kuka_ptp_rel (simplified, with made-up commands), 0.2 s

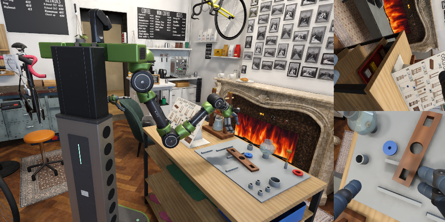R joints 62 19 118 18 -79 140, 360 -723 204, 9 -47 -88, -90 35 -28, 74, tips 0 -46 145, 12 45 147, -12 45 146. L joints 23 11 98 103 -86 86, 610 196 183, 57 -72 -40, -10 -54 84, 126, tips 0 75 145, 12 -74 147, -12 -74 147. Torso joints 577. Base. Camera -833 -670 657, 90 30 -31, 32 -95 2

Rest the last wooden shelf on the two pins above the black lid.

R: PTP_REL {A1 1.68, A2 2.41, A3 -4.82, A4 -1.02, A5 -1.68, A6 4.79}
R: GRIP(74.0)
